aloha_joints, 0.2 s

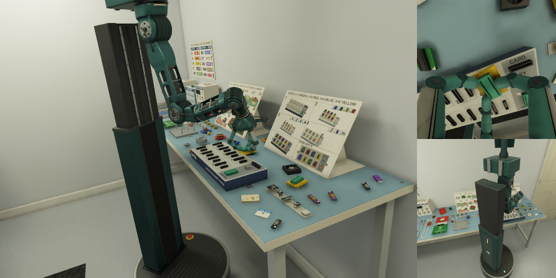R joints 1 6 105 42 -107 102, 409 63 89, 1 0 -100, 1 -100 0, 31, tips 0 -24 136, 21 12 136, -20 12 136. Torso joints 811. Base. Camera 859 -895 509, -52 79 -32, 85 51 -11
[0.023, 0.105, 1.826, 0.734, -1.861, 1.776, 0.21, 0.000, -0.024, 0.136, 0.021, 0.012, 0.136, -0.020, 0.012, 0.136, 0.811, 0.000, 0.000, 0.000]

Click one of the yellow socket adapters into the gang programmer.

[0.069, 0.027, 1.891, 0.723, -1.817, 1.808, 0.11, 0.000, -0.023, 0.135, 0.018, 0.011, 0.135, -0.017, 0.010, 0.135, 0.811, 0.000, 0.000, 0.000]
